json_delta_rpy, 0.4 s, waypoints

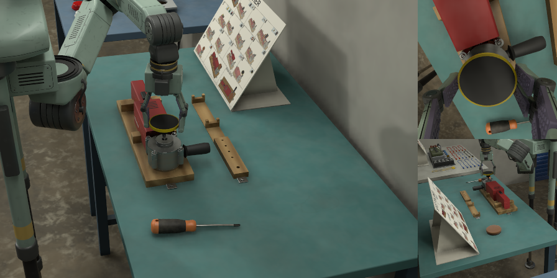R 469 -85 147, 0 0 -100, 94 -35 0, 73. Base. Camera 154 -1377 974, 26 79 -55, 95 -30 3

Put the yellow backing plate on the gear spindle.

{"arm": {"position": {"x": -0.1, "y": 0.4, "z": -9.5}, "rotation": {"roll": -0.2, "pitch": 0.1, "yaw": -0.6}, "grip": 0.50}, "base": {"forward": -0.1, "left": 0.4, "turn_left": 0.0}}
